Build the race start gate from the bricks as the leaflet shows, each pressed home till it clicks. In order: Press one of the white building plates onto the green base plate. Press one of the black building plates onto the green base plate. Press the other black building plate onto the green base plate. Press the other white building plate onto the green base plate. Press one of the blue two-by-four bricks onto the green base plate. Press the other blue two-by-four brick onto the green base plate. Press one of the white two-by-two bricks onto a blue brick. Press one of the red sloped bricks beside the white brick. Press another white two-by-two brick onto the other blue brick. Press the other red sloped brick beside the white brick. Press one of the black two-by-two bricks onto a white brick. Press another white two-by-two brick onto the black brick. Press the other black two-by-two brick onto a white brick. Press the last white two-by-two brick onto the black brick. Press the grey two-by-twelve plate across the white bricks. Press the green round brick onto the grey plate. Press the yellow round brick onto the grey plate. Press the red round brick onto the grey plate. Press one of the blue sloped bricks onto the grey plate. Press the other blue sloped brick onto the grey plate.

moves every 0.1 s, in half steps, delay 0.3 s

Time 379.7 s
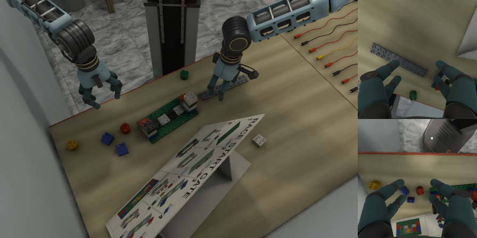C561 R443670362509599490586497551050t519467631i519533631m481532630r481467631e384607421 L537677374499600500448499414070t518543631i519457631m481457631r481543631e601582386

L562510394496406510500
L558514404498408511500
L550516416499414510500
L544520429499422510500
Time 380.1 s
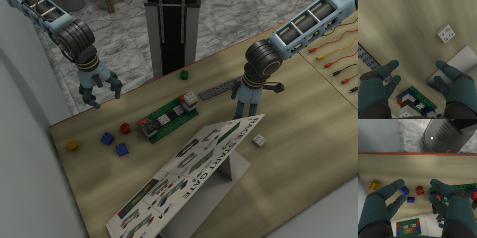C561 R443670362509599490586497551050t519467631i519533631m481532630r481467631e384607421 L549677353495600497501497400071t518544631i519456631m481456631r481544631e605579389

L535524443499436507500
L528528456499450507500
L517528472499468504500
L508526488499484501500
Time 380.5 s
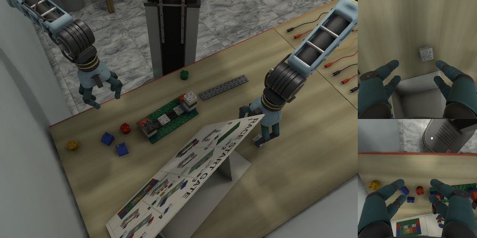C561 R443670362509599490586497551050t519467631i519533631m481532630r481467631e384607421 L558681338491599493551499414071t518544631i519456631m481456631r481544631e604580389

L503518497
hold
L500502503500500500500
hold
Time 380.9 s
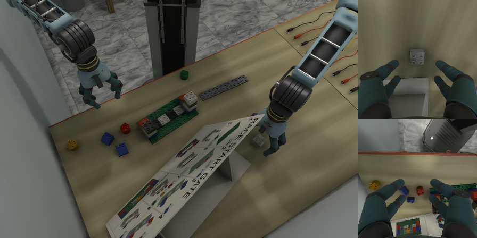C561 R443670362509599490586497551050t519467631i519533631m481532630r481467631e384607421 L561686333490599491567500425071t518544631i519456631m481456631r481544631e602584388

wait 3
L497514503t500487500i500512500m500512500r500488500
L496530504e485512490
L497534503t500488500i500512500m500512500r500488500
L499522501t500488500i500512500m500512500r500488500
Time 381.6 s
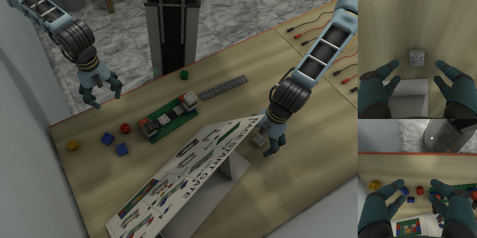C561 R443670362509599490586497551050t519467631i519533631m481532630r481467631e384607421 L561687333490599491567500425071t518543631i519456631m481457631r481543631e601584387

L499510501t500488500i500512500m500512500r500488500
L499502501497500500500t500488500i500512500m500512500r500488500
Lt500495500i500511500m500511500r500489500
Lt500501500i500501500m500505500r500495500
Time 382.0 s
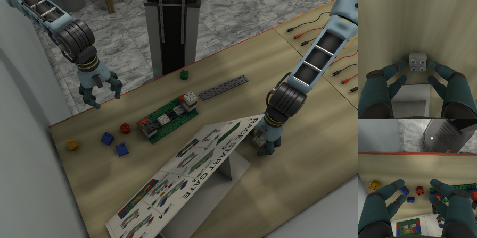C561 R443670362509599490586497551050t519467631i519533631m481532630r481467631e384607421 L561692333490599491567500425039t518526631i519471631m481471631r481529631e599586386

Lt500498500i500504499m500501500r500499500
L500496503t500487495i500518493m500514494r500486494
L499480504t500478491i500531486m500527486r500473486
L495458512t500474487i500538479m500532481r500468481
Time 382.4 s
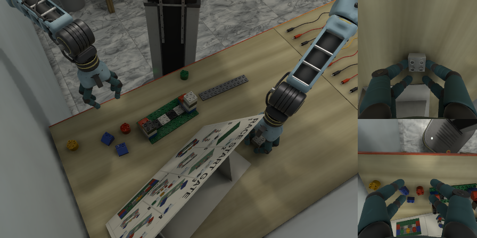C561 R443670362509599490586497551050t519467631i519533631m481532630r481467631e384607421 L561692333490599490567500425029t518522631i519476632m481482631r481518631e599587386

L479446545t500476489i500537481m500520488r500480488
L460444582t500478490i500536481m500517490r500484490
L442450611501502501500t500479491i500535482m500516491r500484491
L428456623i500534483m500515491r500485491
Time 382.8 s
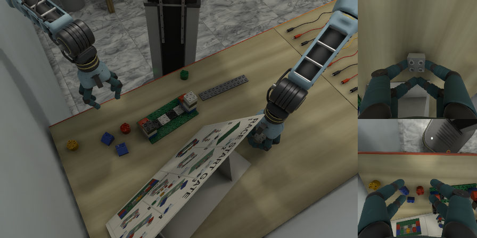C561 R443670362509599490586497551050t519467631i519533631m481532630r481467631e384607421 L560688334490599490567499426025t518518630i519477632m481495626r481505626e600585387

L418462625501504501500e514496520
L408464622501504501500e500506506
L396464611501504501500t500480492m500515492r500485492e484520488
L384466598503504503500e466532470
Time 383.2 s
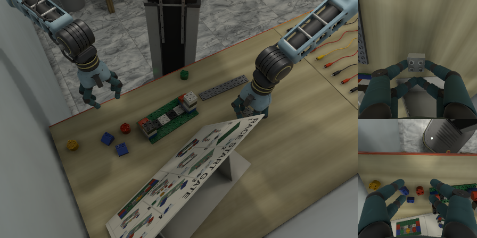C561 R443670362509599490586497551050t519467631i519533631m481532630r481467631e384607421 L550679353489599490566499425025t518518630i519477632m481495626r481505626e607581394

L373466572501504501500
L361470545501506501500i500533484m500514492r500486492
L356472509501506501500t500481492
L355478476i500532485r500487493e383538424
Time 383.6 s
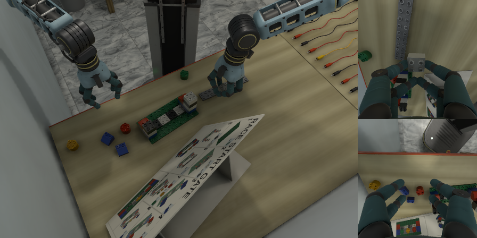C561 R443670362509599490586497551050t519467631i519533631m481532630r481467631e384607421 L531673372489599491564500423025t518519630i519477632m481495626r481505626e605583393

L363482446501504501500t500481493m500513493
L373486423500504503500
L384492405500504503500
L394496396500504503500
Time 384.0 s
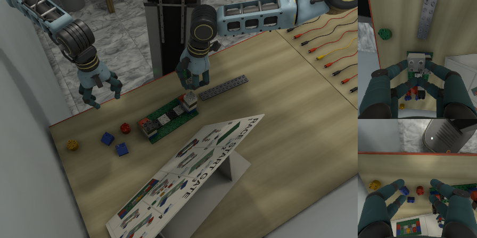C561 R443670362509599490586497551050t519467631i519533631m481532630r481467631e385607421 L506668372489599492562501422025t518519630i519477632m481495626r481505626e588592380

L409502395t500482493i500531486m500512493r500488493
L423508400
L441518416497502503500i500530486
L459528435
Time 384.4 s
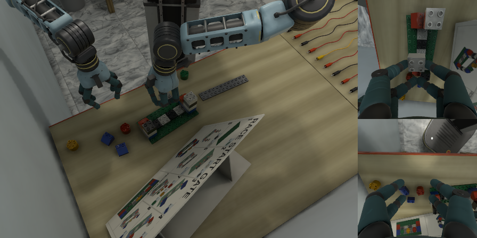C561 R443670362509599490586497551050t519467631i519533631m481532630r481467631e384607421 L484667356488599493560502420025t518519630i519477632m481495626r481505626e567594371

L479532460
L495532482
L504522496
hold
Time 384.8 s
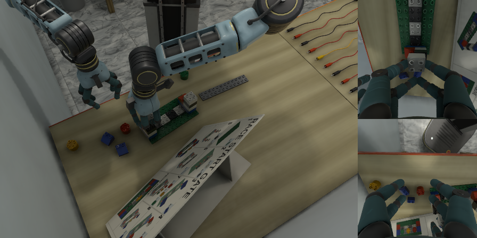C561 R443671362509599490586497551050t519467631i519533631m481532630r481467631e384606421 L473671341487599494559502419025t518519630i519478631m481495626r481505626e551595369

hold
hold
hold
hold
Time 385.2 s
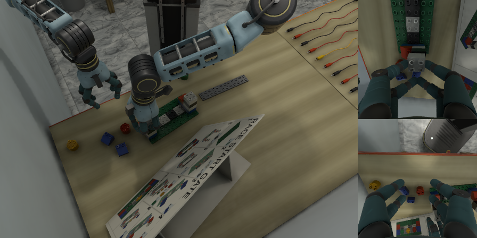C561 R443670362509599490586497551050t519467631i519533631m481532630r481467631e384606421 L473674340487599493559502419025t518519630i519478631m481495626r481505626e548596370

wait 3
L504498501
hold
L504498501
hold
hold
L504498498501500499500
hold
L504498498
hold
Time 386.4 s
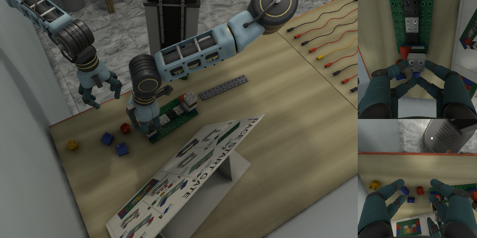C561 R443670362509599490586497551050t519467631i519533631m481532630r481467631e384606421 L473674340487599493559502419025t518519630i519478631m481495626r481505626e549596370

hold
hold
hold
hold
hold
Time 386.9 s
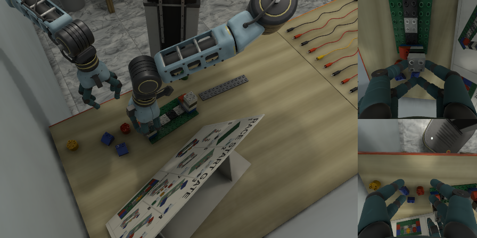C561 R443670362509599490586497551050t519467631i519533631m481532630r481467631e384606421 L474674339487599493559502419025t518519630i519478631m481495626r481505626e549596370

L502506504
L502514504
L502518504
L501518501
L501520501
L501520501i500531485
L501518501
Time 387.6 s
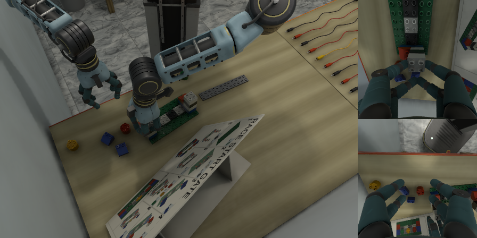C561 R443670362509599490586497551050t519467631i519533631m481532630r481467631e384606421 L474676339488599493559502420025t518519630i519478631m481495626r481505626e548597370

Lt500480492i500532485m500514492r500486492
Lt500478491i500534484m500516490r500484490
Lt500477490i500536482m500518489r500482489
hold
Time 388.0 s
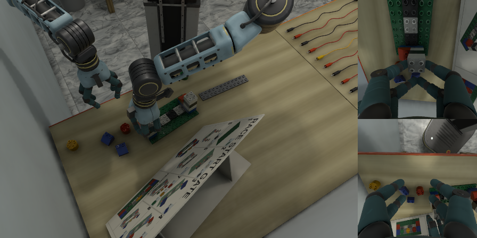C561 R443670362509599490586497551050t519467631i519533631m481532630r481467631e385606421 L474677339488599493559502419025t518519630i519478631m481495626r481505626e547597371

Li500537482
Lt500477490i500537481m500518488r500482488
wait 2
L503512503t500488496i500520493m500510495r500490495
L503506503t500501500i500500501m500500501r500500501
L501502501t500502500i500498500m500498500r500502500
L501498501t500504500i500496500m500496500r500504500
Lt500510501i500490500m500484502r500516502
L503492503t500514501i500487500m500479504r500521504
